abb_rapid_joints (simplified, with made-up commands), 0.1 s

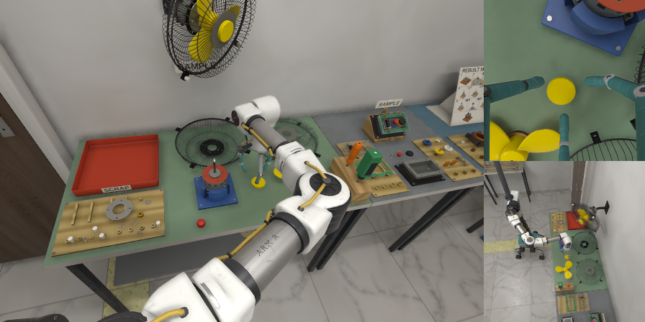R joints 85 56 -90 79 87 -84 22, 637 -464 871, 0 0 -100, 100 1 0, 65, tips 0 -39 200, 34 20 199, -34 19 199. Torso joints 348. Base. Camera 9 -314 1601, 69 -10 -72, -9 -99 6
MoveAbsJ [85.2,56.4,-89.7,78.8,87.0,-83.7,22.3], v10, fine, tool0;
g_MoveTo 65.3;
Set_thumb [0.0,-39.5,199.6];
Set_index [33.8,19.6,199.1];
Set_middle [-33.6,19.1,199.0];
Set_torso [347.7];
Set_base [0.0,0.0,0.0];

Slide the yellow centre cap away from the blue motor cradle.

MoveAbsJ [83.9,56.2,-89.8,75.8,86.7,-81.9,14.5], v150, fine, tool0;
g_MoveTo 65.8;
Set_thumb [0.0,-38.9,199.3];
Set_index [34.1,19.7,199.1];
Set_middle [-34.0,19.2,199.0];
Set_base [0.0,-0.1,0.0];
